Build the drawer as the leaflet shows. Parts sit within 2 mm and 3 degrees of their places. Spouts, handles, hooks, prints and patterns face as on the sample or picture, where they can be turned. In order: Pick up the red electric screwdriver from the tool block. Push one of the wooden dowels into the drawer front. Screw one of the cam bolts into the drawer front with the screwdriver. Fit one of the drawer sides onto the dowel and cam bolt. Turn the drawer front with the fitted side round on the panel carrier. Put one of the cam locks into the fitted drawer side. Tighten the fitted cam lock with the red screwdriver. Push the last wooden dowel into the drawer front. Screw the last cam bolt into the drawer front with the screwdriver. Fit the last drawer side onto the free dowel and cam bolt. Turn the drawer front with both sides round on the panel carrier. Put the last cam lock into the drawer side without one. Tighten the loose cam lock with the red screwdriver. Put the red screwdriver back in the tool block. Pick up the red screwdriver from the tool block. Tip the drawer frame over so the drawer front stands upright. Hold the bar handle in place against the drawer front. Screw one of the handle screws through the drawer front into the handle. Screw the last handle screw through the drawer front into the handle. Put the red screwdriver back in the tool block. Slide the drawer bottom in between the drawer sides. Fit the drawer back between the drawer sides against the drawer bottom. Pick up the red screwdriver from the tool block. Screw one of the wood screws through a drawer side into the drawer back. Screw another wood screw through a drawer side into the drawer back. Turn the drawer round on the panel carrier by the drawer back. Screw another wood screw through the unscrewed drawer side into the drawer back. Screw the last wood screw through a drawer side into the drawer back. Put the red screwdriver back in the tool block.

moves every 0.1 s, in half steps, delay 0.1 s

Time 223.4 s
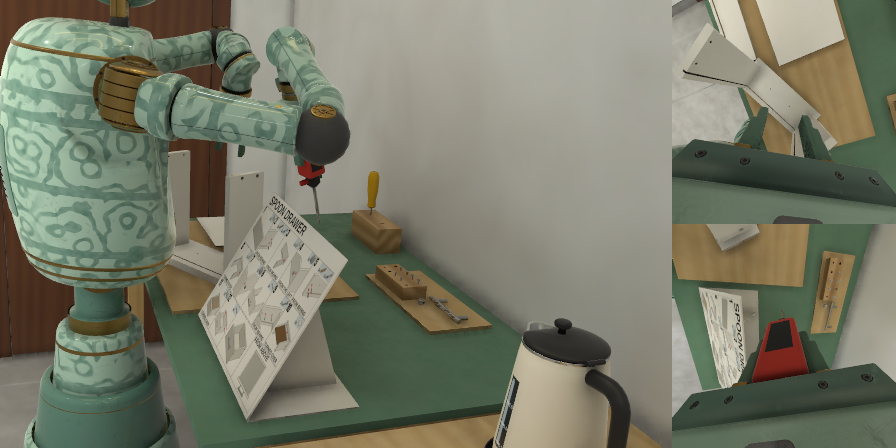C516 R494576616523596514577474558042e497551544 L447586676492595529595516475044e433530730

L525496460478532498500e512548494
L523502458478532498500
L521510456478530498500
L521514454480528498500
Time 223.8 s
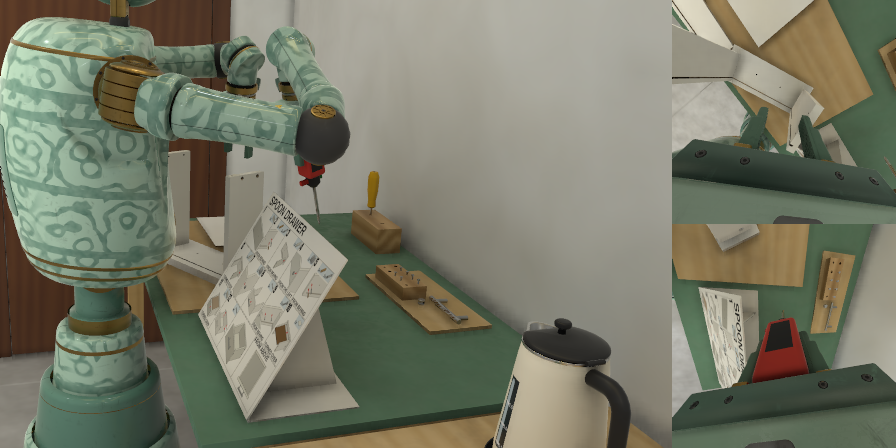C516 R494576616523596514577474558042e497551544 L453586668498599515587510451044e436539729

L517516456482526498500
L513516462484524500500
L508512472488518500500
L506508480490512498500
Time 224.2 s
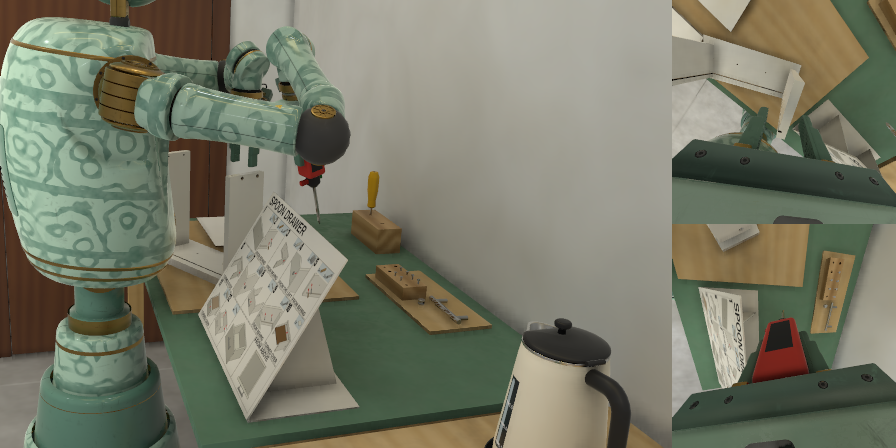C516 R494576616523596514577474558042e497551544 L457589659499600502575502434044e439552725

L502504488
L500502496
hold
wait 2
L498516500
